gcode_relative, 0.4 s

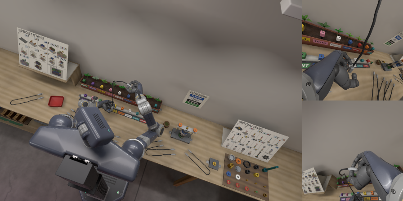R 467 -35 499, 24 89 -39, 97 -26 0, 2, tips 19 34 107, 19 58 108, 6 45 63, -11 43 56, -22 42 51. L 428 60 161, -12 -90 -41, -96 1 27, 18, tips 17 -23 106, 17 -70 108, 7 -44 74, -10 -40 65, -22 -39 59. Base. Camera -191 -245 1471, 53 3 -85, 29 -95 15

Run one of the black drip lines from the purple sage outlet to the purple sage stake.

T1 G91 G1 X0.0 Y0.0 Z0.0 A0.0 B0.0 C0.0 S0.0
T2 G91 G1 X-0.8 Y2.3 Z-0.5 A0.0 B0.0 C0.0 S18.7
T2 M100 (middle) 0.0 0.0 1.7
